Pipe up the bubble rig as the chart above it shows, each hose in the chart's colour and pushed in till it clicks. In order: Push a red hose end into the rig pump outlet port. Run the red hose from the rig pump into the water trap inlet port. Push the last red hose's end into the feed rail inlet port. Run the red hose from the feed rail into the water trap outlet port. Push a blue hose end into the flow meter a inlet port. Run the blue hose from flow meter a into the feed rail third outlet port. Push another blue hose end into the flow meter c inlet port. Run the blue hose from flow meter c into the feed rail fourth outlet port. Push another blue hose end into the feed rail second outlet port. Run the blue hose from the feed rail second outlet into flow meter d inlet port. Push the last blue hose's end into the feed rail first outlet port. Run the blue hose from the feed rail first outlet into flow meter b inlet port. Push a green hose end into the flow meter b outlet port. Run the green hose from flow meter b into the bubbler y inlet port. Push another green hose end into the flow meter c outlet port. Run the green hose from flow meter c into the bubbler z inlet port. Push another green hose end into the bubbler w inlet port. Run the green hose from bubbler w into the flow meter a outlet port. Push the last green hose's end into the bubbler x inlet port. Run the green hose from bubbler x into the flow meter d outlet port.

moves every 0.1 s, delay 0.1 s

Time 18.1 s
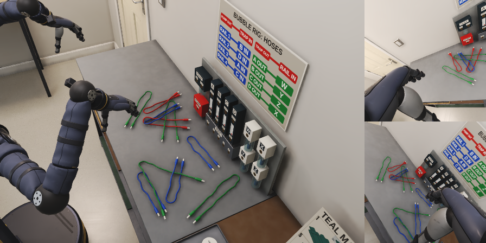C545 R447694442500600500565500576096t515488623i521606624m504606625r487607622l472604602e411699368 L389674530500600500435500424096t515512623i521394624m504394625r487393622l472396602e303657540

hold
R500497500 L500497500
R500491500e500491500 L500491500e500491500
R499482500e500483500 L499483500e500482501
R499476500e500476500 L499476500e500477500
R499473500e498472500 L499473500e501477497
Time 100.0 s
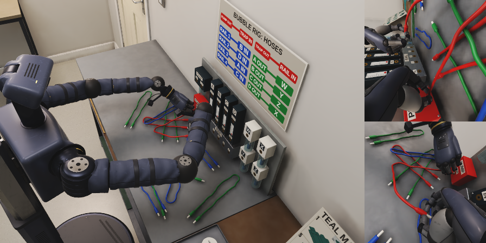C545 R512772493487595473491526596000t519536606i519556608m507545563r490543556l478542551e504716406 L513777542566568532456500590000t515463625i517444626m506456572r490460564l479461558e396736535

L503500501t500490496i501511496r500499498l500499499
L504500502t500488496i501513496
L505500503t500489496i501512496
L505500503t500491497i502509497
L506500504r500500501
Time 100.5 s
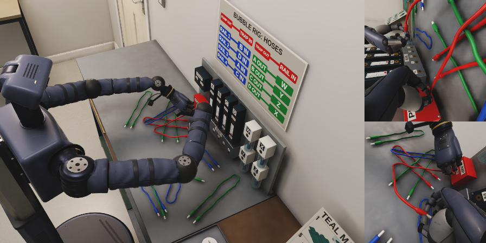C545 R512772492487595473491526596000t519536606i519556608m507545563r490543556l478542551e504716406 L514777542566568532457500590000t516464625i516445626m506456570r490459562l479460556e397736534

Lm500500501
hold
hold
hold
L506501504
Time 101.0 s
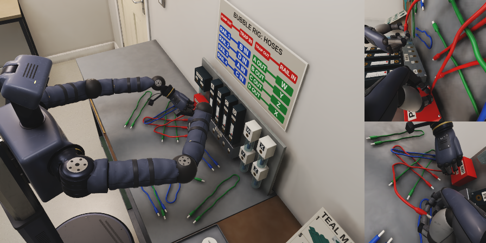C545 R512772492487595473491526596000t519536606i519556608m507545563r490543556l478542551e504716406 L514777542566569531457500590000t517464625i517445626m506456571r490459563l479460556e398735534

hold
hold
hold
hold
hold
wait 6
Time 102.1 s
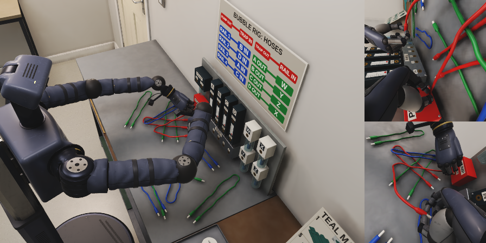C545 R512772492487595473491526596000t519536606i519556608m507545563r490543556l478542551e504716406 L514777542566569531457500590000t518464625i517445626m506456571r490459563l479460556e398735534

L507499505
L508498507
L509498507
L510499508
L510501507
L508502505t496489497i501513496
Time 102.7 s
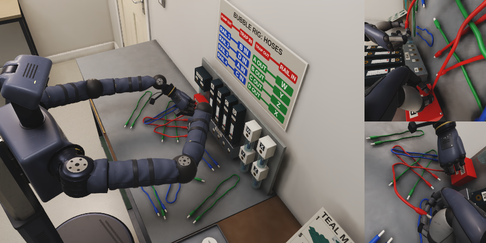C545 R512772492487595473491526596000t519536606i519556608m507545563r490543556l478542551e504716406 L516776543566568531457500590000t518463624i517444626m506456571r490459563l479460556e400734533

L505502504t499488497i501513496m500500499
L505502504t500487496i502514495r499500499
L505503504
Lt500493498i502510497r500500499
Li501507498
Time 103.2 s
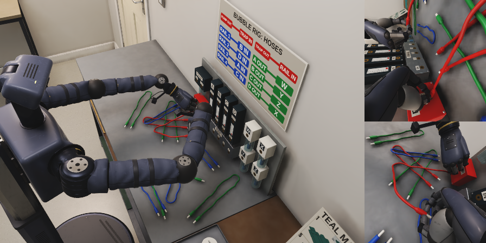C545 R512772492487595473491526596000t519536606i519556608m507545563r490543556l478542551e504716406 L518775544566568532457500590000t515459623i517447626m506456570r490459562l479460556e403733531

hold
hold
Li501507497m500500501r500500501l500501501
L500505503t501497499i501505498
L498505502t501504500i500498499m500500502r500500502l500500502
Lt501510501i499491500m500500503r500500502l500500502
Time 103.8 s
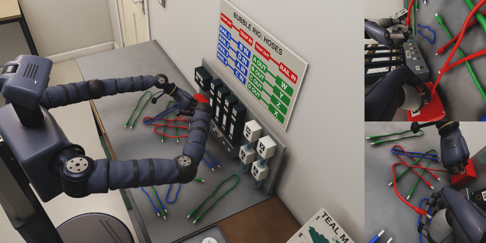C545 R512772492487595473491526596000t519536606i519556608m507545563r490543556l478542551e504716406 L518775544566568532457500590000t514459624i517447626m506456571r490459563l478461557e403733531

Lt501512501i499489500m500500503r500500502
Lt501510501i499490500r500500502
L500500499t500504500i499494500l501500501
Li499498500r500501501
Li500501500
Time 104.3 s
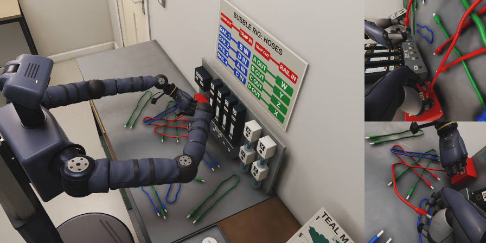C545 R512772493487595473490526596000t519536606i519556608m507545563r490543556l478542551e504716406 L517776544566568532456500590011t515471624i515434625m506456574r490459566l479461559e402734531

hold
L499500500i500501500
L498498499
L496496497
L492493496
L490492496
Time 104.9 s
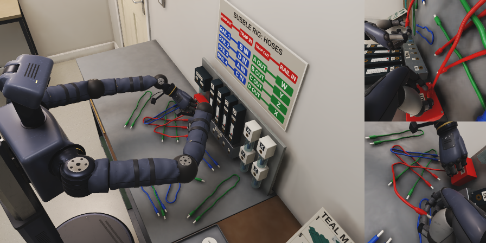C545 R512772493487595473491526596000t519536606i519556608m507545563r490543556l478542551e504716406 L517775544566568532456500590011t515471624i515435625m506456574r490460566l479461559e400734532

L491493496
Rt501515492 L494495496
hold
hold
hold
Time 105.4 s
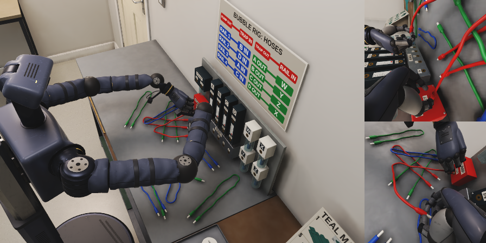C545 R512772493487595473491526596000t519536606i519556608m507545563r490543556l478542551e504716406 L513772542566568532456500590011t515471624i515435625m506456574r490460566l479461559e395734537

L500502500t500497499i500503499
L500505500t500490497i501510497m500500498r500499498l500500498
L501509500t500496499i500504499m499500500r500499500l500501500
L501511500t501491498i502509498m500500498r500500498l500500499
L501509500t502485495i503515495m500500497r500500497l500500497
